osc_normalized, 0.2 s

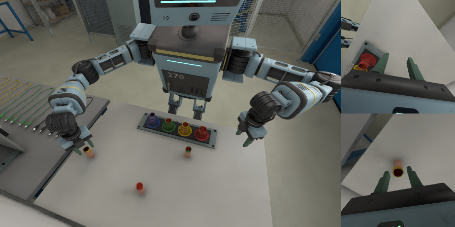R 594 -346 78, -1 0 -100, -87 49 1, 47. L 367 330 153, 1 -1 -100, 87 49 0, 51. Base. Camera 801 143 727, -62 -20 -75, -31 95 0

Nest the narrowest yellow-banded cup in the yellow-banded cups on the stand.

[0.000, -0.002, -0.047, 0.000, 0.000, 0.000, 0.15, 0.000, 0.000, 0.000, 0.000, 0.000, 0.000, 0.08, 0.000, 0.000, 0.000]
